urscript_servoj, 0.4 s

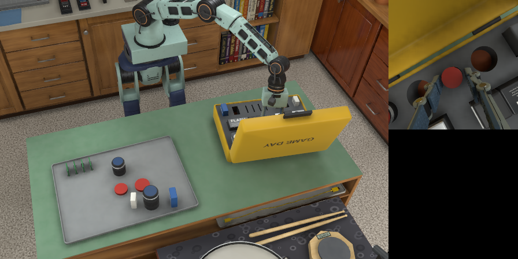R joints -36 61 -7 52 -11 56 61, 675 327 978, 30 -13 -94, -39 -92 0, 47. Torso joints 431. Base. Camera 1693 -384 2294, -63 24 -74, 33 94 2
servoj([-0.6296, 1.0711, -0.1300, 0.9068, -0.1930, 0.9834, 1.0680])
rq_move(168)
set_torso([0.431])
set_base([0.000, 0.000, 0.0000])

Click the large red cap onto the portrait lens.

servoj([-0.6279, 1.0426, -0.1292, 0.9026, -0.1912, 1.0144, 1.0570])
rq_move(167)
